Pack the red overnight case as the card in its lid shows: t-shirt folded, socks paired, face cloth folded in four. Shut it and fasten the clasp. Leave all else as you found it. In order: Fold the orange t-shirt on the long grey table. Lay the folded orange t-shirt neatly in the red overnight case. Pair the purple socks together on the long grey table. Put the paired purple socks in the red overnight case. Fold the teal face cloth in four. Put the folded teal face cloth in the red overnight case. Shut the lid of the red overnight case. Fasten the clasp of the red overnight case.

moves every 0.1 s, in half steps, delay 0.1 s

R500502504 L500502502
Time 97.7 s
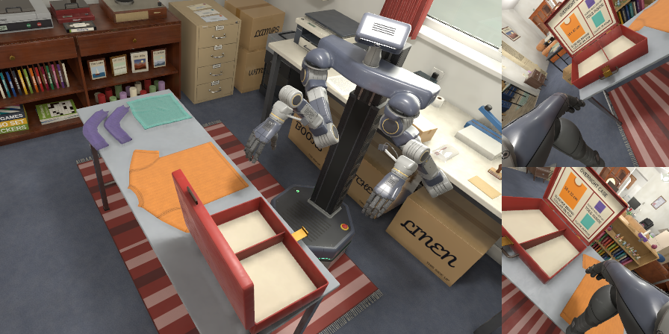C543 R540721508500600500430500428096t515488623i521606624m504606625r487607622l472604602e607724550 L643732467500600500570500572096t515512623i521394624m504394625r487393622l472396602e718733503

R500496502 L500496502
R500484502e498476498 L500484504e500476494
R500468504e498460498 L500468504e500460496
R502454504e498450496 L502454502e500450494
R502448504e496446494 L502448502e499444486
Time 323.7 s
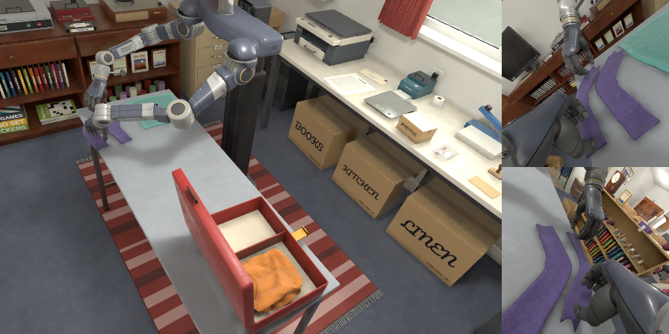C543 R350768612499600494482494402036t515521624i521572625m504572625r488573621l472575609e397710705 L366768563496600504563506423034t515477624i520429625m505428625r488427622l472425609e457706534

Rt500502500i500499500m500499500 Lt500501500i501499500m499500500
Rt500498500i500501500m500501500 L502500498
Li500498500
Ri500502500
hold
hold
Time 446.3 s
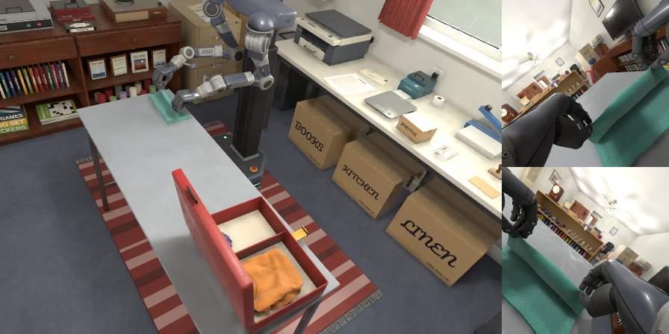C543 R412763666470588464442453433000t516543621i521559624m504558624r488555621l472557609e507739743 L440763624456589485583546530000t516457622i521442625m504444624r488448621l472446609e547739684

R515518509496500504500 L515518509498498506500
R513518509498502504500 L514516507498498504500
R511516509498502504500 L512514507498500504500
R509514509 L512514507498500504500
R510512507498500502500 L512512507498498504500
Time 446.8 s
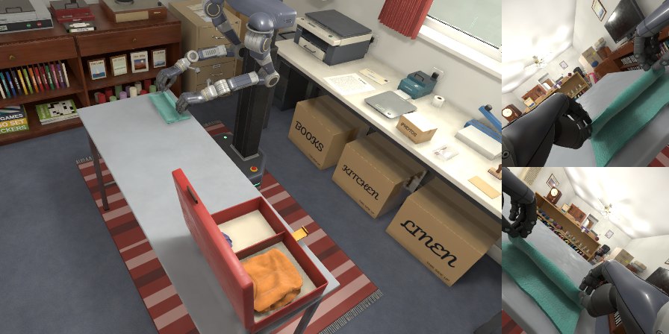C543 R416767668467586462443449435000t516543621i521559624m504558624r488555621l472557609e510736749 L444766626452586483581551529000t516457622i521442625m504444624r488448621l472446609e554737685

R510512505496500504500 L510512505
R506510506 L508510503498500502500
R504506504 L504506502500500502500
hold
hold
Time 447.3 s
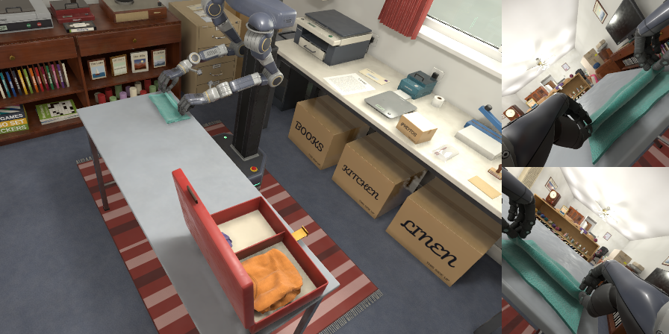C543 R417768669465585460444447436000t516543621i521559624m504558624r488555621l472557609e510735753 L445768627450585482580553530000t516457622i521442625m504444624r488448621l472446609e557736684

hold
hold
hold
L502504500
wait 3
R502504502 L504504500
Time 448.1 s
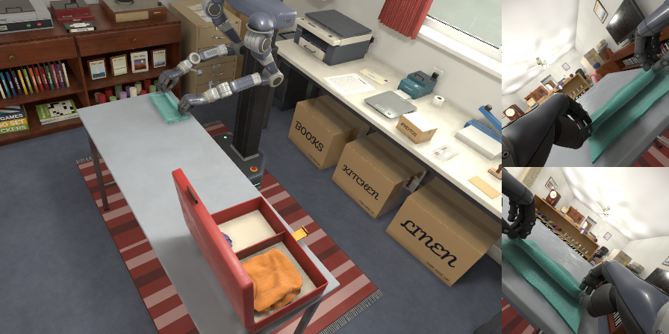C543 R417768669465585460444447436000t516543621i521559624m504558624r488555621l472557609e510735753 L445769627450585482580553530000t516457622i521442625m504444624r488448621l472446609e557736684

R506506504498502502500 L506506502498500502500
R512510507 L510508505
R515512509498500502500 L512510507500500504500
R517514511498498504500 L513512509500500504500
R517514511496500504500 L515514509498500504500
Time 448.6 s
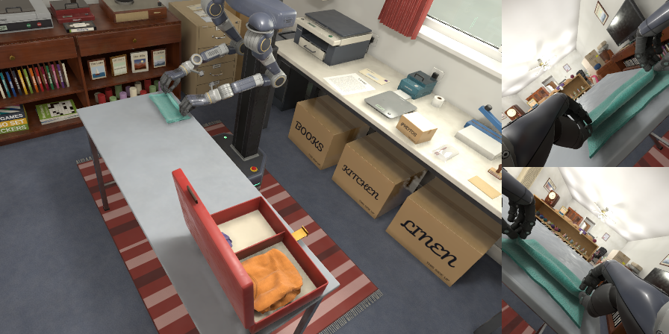C543 R420770671463583459445445437000t516543621i521559624m504558624r488555621l472557609e509733760 L448770629448584481578555529000t516457622i521442625m504444624r488448621l472446609e562734681

R515514509 L516514507498500504500
R513512509498500502500 L514514505
R512512507 L510512503500500502500
R508510507 L506508502
hold
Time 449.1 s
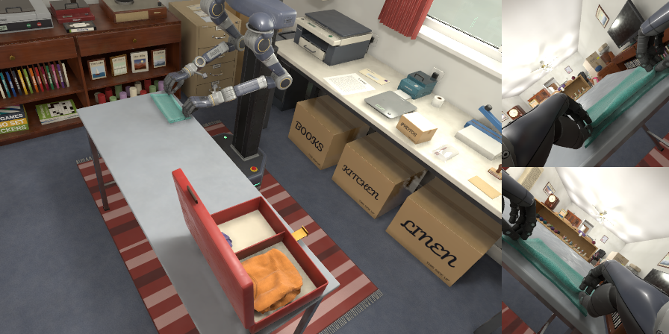C543 R423773673462582457445443439000t516543621i521559624m504558624r488555621l472557609e507732767 L450773630446582481577557529000t516457622i521442625m504444624r488448621l472446609e569733675

L502504500
hold
hold
R502500500t500504499 L502502500
R504500502t500501500i499497499m500500501r500502500l500502500 L504500502t500497499i500506498m500499500r500498500l500498500
R504500504502500500500t499493502i500501500m500503501r500506500l500506500 L506500502500500498500t499506501i500499499m500495501r499492500l500494500
